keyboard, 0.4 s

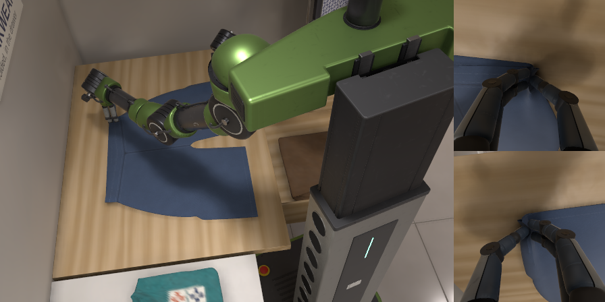R -68 1259 1320, 1 100 -5, 12 -5 -99, 0, tips 0 -10 146, 12 6 146, -12 8 146. L -478 1265 1155, 1 100 -5, -12 5 99, 0, tips 0 9 145, 12 -8 147, -12 -8 147. Base. Camera 1453, -4 79 61, 100 5 0

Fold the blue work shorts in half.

R> r55 s14 i1 L> d2 r33 s11 i1 x1
